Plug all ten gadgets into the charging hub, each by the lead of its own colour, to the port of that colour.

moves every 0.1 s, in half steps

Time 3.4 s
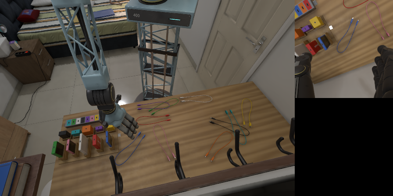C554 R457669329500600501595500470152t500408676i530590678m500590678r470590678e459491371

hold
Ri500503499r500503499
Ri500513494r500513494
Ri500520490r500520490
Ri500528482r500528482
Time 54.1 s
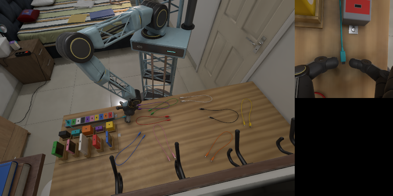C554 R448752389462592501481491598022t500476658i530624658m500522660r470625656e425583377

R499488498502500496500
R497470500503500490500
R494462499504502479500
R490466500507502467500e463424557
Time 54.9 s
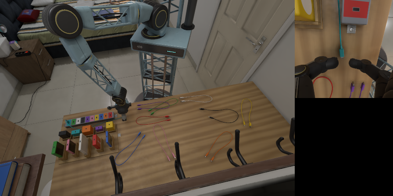C554 R446742389494599508481491598022t500476658i530625657m500521660r470625656e419562389

R494492499503500485500
R497494500503502485500
R498494501503502485500
R498494501503502485500
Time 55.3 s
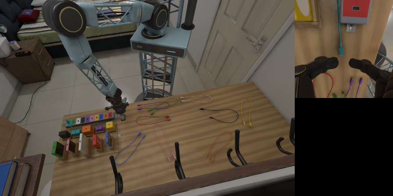C554 R446741389505599511481490598022t500476658i530625657m500521660r470625656e425558385

R496494498502500483500
R496494495503500485500
R496494495503500488500
R498492497503502488500
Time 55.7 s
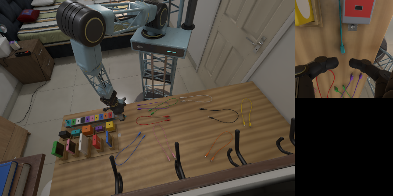C554 R445739388515598512481491598022t500476658i530625657m500521660r470625656e446556369

R494492502503502488500
R496494501503500488500e516510488
R497496500503500488500e502510496
R496496501503500488500e493512501
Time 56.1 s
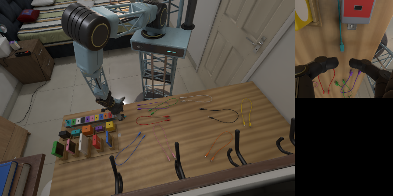C554 R444738388525596514481491598022t500476658i530625657m500521660r470625656e450558366

R494494499503502485500
R492488499506502478500
R490484500506502475500
R493490501502502483500
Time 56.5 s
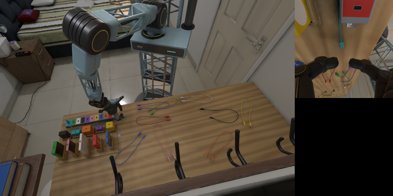C554 R443735388539591517481490598022t500476658i530625657m500521660r470625656e450561365

hold
hold
R502500499
R500502500500498500500
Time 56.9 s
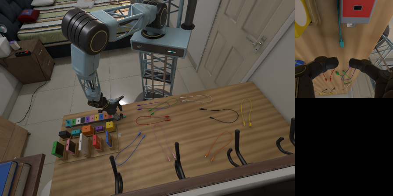C554 R443735388540590517481490598022t500476658i530625657m500521660r470625656e448562366

R499516498500494503500
R500532497498490507500
R499546496496484511500
R499552496494482512500
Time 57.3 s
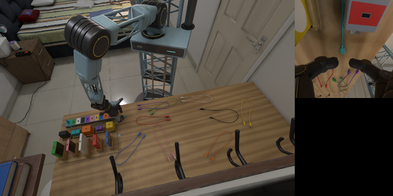C554 R442743388534592518472491596022t500476658i530625657m500521660r470625656e449566364

R500548497496486508500e489532499
R499540498498494504500e486530501
R498532501
R500526500498500501500
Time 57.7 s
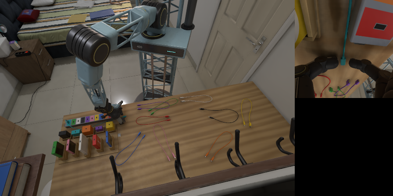C554 R442751387531593518468492594022t500476658i530625657m500521660r470625656e447573363

hold
R500504500
hold
hold
R498498501
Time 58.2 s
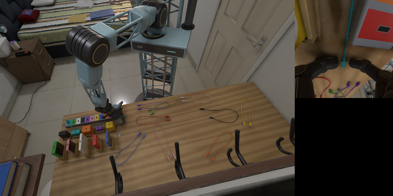C554 R442752387530594518468493594022t500476657i530625657m500521660r470625656e446574364

R498494501
hold
R500498500
R498504501
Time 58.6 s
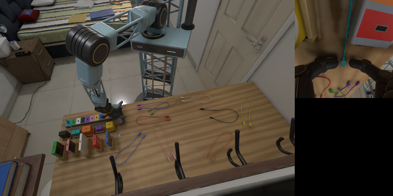C554 R442752387530594518468492594022t500476658i530625657m500521660r470625656e446574364

R498508501
R500508500
hold
hold
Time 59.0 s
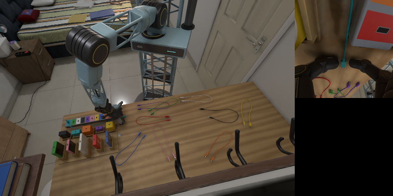C554 R442752387530594518468493594021t500477657i530625657m500521660r470625656e446574364

hold
Rt500502502m500496500
Rt500503501m500495500
Rt500503501m500495500
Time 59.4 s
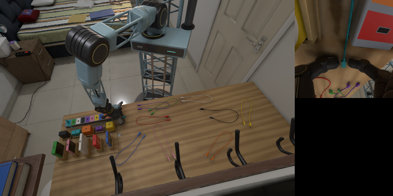C554 R442752387530594517468493594016t500478657i530625657m500518660r470625656e445574364

Rt500503501m500495500
Rt500503501m500495500
Rt500503501m500495500
Rt500503501m500495500
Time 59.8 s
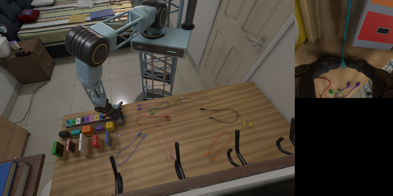C554 R442752387530594517468493595008t500481657i530625657m500513660r470625656e445574364

Rt500503501m500495500
Rt500502499i500499501m500495497r500499501
Ri500497503r500496503
R501502504t500503499i500496503m500494497r500495505
R500496503i500497502r500495505
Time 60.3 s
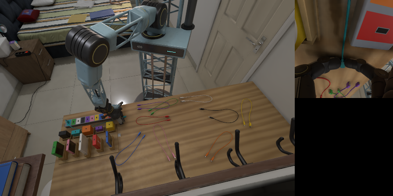C554 R442752387530594518468492595006t500482657i530621660m500511660r470622659e446574364

R501490502r500496503
R502486499t500504499i500497502r500499501
R500488500t500505498i500495504m500494497r500499500
Rm500493496r500496503
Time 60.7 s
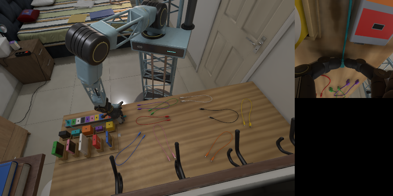C554 R442750388530594518468492595005t500482658i530618662m500510661r470619662e446572364

Rt500506497i500495504m500491495
Ri500494505r500492506
Ri500493505m500490495r500493505
R497488500t500507496i500493505m500489494r500494504
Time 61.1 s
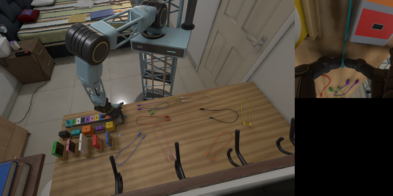C554 R442750388530594518468492595005t500482658i530611668m500510661r470611668e447572364

R494468499m500488494r500495503
R482450493500500503500t500508496i500495503m500487493r500495503
R465436484496500508500t500509495r500495503
R445428472492500516500i500496502m500486492r500495503
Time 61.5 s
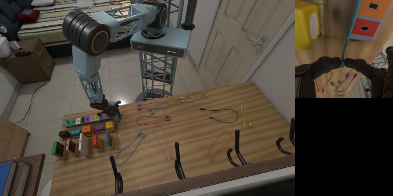C554 R436738385526595515469493595005t500482658i530606671m500510661r470605671e449563365

R433428466488502527500t500510494i500496502m500485491r500495503
R427432461487502535500i500495503r500495502
R425438459485502539500i500495502m500484490r500496502
R432448461484502538500t500511494i500497501m500483490
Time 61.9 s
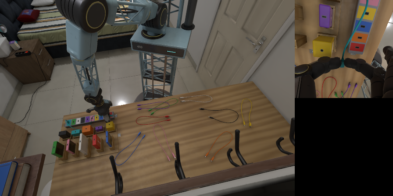C554 R420724376501600505471496596005t500482658i530600674m500510661r470600674e451545372

R444460470487504533500t500511493i500500499m500483489r500501499
R453466475489504529500t500512493i500503498m500482489r500503499
R455468474489504529500i500504498m500481488r500504498e426468578
R441460470487504535500t500513492m500481487e431478574
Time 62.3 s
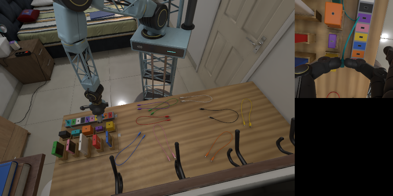C554 R408717370479598497475498597004t500482658i530602672m500510661r470603672e439535386

R432454461483504543500m500480487e444486561
R429452457483506546500t500514491i500502499m500479486r500501499e461498538
R429456457483506546500e479510512
R425460459483506546500i500501500m500478485
